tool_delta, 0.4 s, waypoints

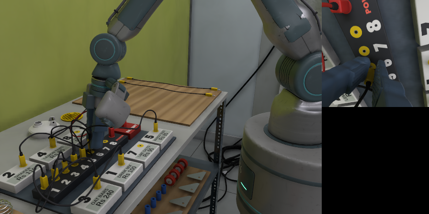R -170 369 688, -18 98 -10, 52 1 -85, 10. Base. Camera 1283, 0 36 93, 100 0 0

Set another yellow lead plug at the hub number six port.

R501500506500500500490 B500500500
